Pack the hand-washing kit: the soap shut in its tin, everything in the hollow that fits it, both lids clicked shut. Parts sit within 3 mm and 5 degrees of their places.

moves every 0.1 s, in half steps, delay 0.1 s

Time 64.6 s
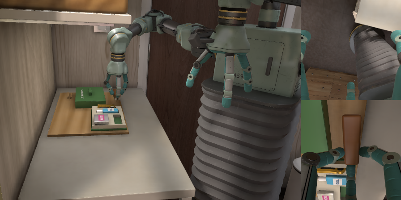C520 R466601545499600501596501473029t500479646i521512646m481511646e504526601 L541548406500600500419500558142t500582647i571459647m429459647e607500384

R523484354502506501500
R524496352
R524504352502506501500
R523510354i491493496
R522514362500506500500
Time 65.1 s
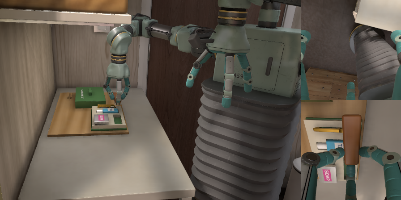C520 R469598518499600503595502470029t500479646i521512646m481511646e484532585 L541548406500600500419500558142t500582647i571459647m429459647e607500384

R521518377
R519522402500504500500
R514524428
R509518458
R507510479
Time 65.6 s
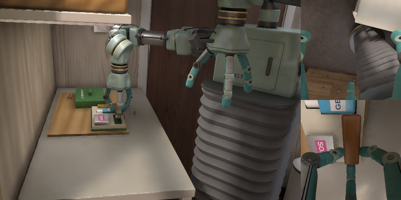C520 R472602496499600503594502467029t500479646i521512646m481511646e470541564 L541548405500600500419500558142t500582647i571459647m429459647e607500384

hold
hold
hold
hold
R502502501502502501500
R501508498504502502500
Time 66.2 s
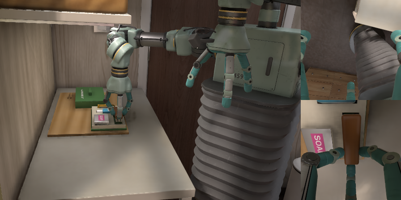C520 R473604493499600503594502467029t500479646i521512646m481511646e468542561 L541548406500600500419500558142t500582647i571459647m429459647e607500384

R500512500
R502516501504500502500
R501516503
R503516503502500501500
R501514503
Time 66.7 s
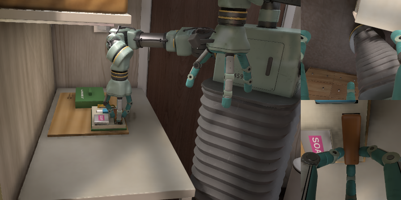C520 R472607493499600505594503466029t500479646i521512646m481511646e468543560 L541548406500600500419500558142t500582647i571459647m429459647e607500384

R502510501
R503506499
R503502497498500499500
hold
R503498497496500500500i491492495m507496497
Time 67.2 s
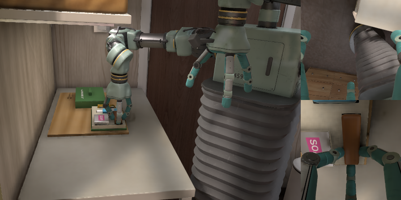C520 R472609493499600505594503466029t500479646i521512646m481511646e468544560 L541548406500600500419500558142t500582647i571459647m429459647e607500384

R503498499494500500500
R504498502492500499500
hold
hold
hold
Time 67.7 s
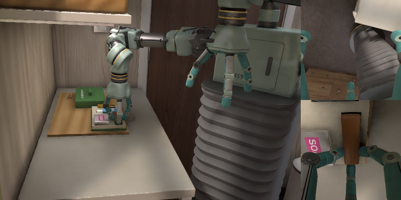C520 R473609493500600502594501466029t500479646i521512646m481511646e468543562 L541548406500600500419500558142t500582647i571459647m429459647e607500384

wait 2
Rt500504499i495496498m503498499
R502496501t500499500i499500500m501500500
Rt500498500i501501500m499501500
Rt500497500i502501500m498501500
Rm498501500
hold
Rt500498500
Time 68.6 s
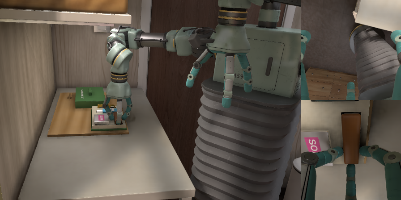C520 R472609493500600501594501466035t500475647i523513646m479512646e469543562 L541548406500600500419500558142t500582647i571459647m429459647e607500384

Rm499501500
R502488501m498501500
R502472501
R496460509
R486460529
R471466555t500505500i496498501m503498501
R455470583500498500500
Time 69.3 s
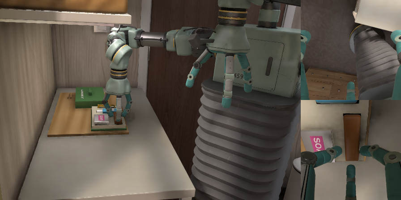C520 R472605494500600501594501466037t500473647i523513646m477514646e469542564 L541548406500600500419500558142t500582647i571459647m429459647e607500384

R440472603i496498500m504498500
R432474619498496499500t500503499i496498499m503498499e561458594
R426476627t500501500i499500500m502499500e567460590
R424480631e567466584
R424484633499496502500t500499500e564470572
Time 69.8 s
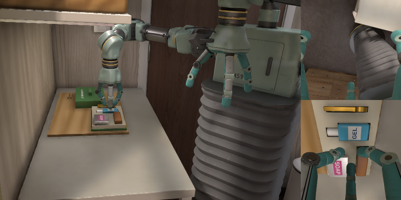C520 R461600512500600501595500468027t500479646i519511646m481511646e479534579 L541548406500600500419500558142t500582647i571459647m429459647e607500384

R423486635
R423492635
R422496637
R424500631500498500500
R431504621500496500500
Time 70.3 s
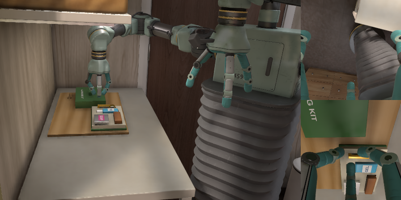C520 R446599536500600500595500469028t500478646i519511647m481511647e490529591 L541548406500600500419500558142t500582647i571459647m429459647e607500384

R441506601e510498508
R456508581
R470506557
R484502534
hold
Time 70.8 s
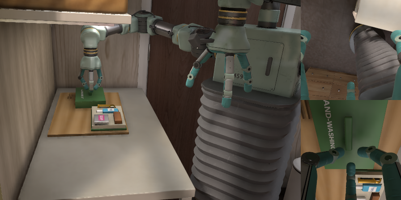C520 R435600555500600500596500471028t500478646i519511647m481511647e493527593 L541548406500600500419500558142t500582647i571459647m429459647e607500384

R500498506
hold
hold
R503506499
R503514497
R502522496499500502500
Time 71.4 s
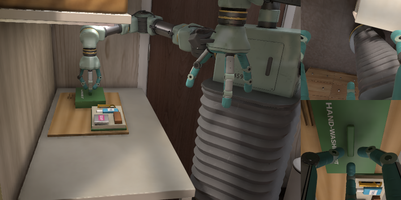C520 R434601557500600500596500471028t500478646i519511647m481511647e493527594 L541548406500600500419500558142t500582647i571459647m429459647e608500384

R503526499
R503524499
R502518501t500504501i496497500m504497500
Ri495497500m505497500
R502504501t500505500i495497500m505497500
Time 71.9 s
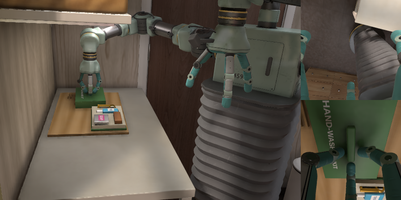C520 R434606557500600500596500471026t500479647i519511647m482511647e492528593 L541548406500600500419500558142t500582647i571459647m429459647e607500384

Rt500506500i495497500m505497500
Rt500506500m505497500
Rt500506499i499500499m501500499
Rt500503498i494497497m506497497
Rt500507495i488493493m511494493
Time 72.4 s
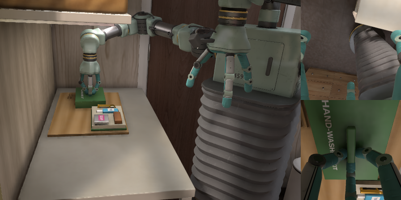C520 R433606557499600500596501471015t500485648i515508648m487508648e492529593 L541548406500600500419500558142t500582647i571459647m429459647e607500384

Rt500511493i483490490m516490490
R504496500
R504482500
R505466498t500511495
R506450485m515492492
